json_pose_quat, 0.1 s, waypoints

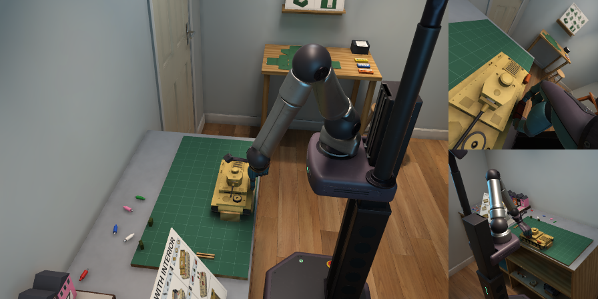R 341 40 101, 0 -1 -100, 1 -100 1, 24, tips 16 20 124, 15 74 125, 6 45 62, -10 43 56, -22 42 51. Base. Camera 291 1112 1010, 12 -81 -58, -99 -15 0
{"arm": {"position": [0.341, 0.040, 0.101], "rotation": [0.003, 1.000, 0.007, 0.000], "gripper": 0.024, "thumb": [0.016, 0.020, 0.124], "index": [0.015, 0.074, 0.125], "middle": [0.006, 0.045, 0.062], "ring": [-0.010, 0.043, 0.056], "little": [-0.022, 0.042, 0.051]}, "base": [0.000, 0.000, 0.000]}

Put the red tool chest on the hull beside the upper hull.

{"arm": {"position": [0.348, 0.038, 0.099], "rotation": [0.000, 1.000, 0.014, -0.002], "gripper": 0.010, "thumb": [0.016, 0.036, 0.121], "index": [0.017, 0.058, 0.122], "middle": [0.006, 0.045, 0.063], "little": [-0.021, 0.042, 0.051]}, "base": [-0.001, 0.000, 0.000]}
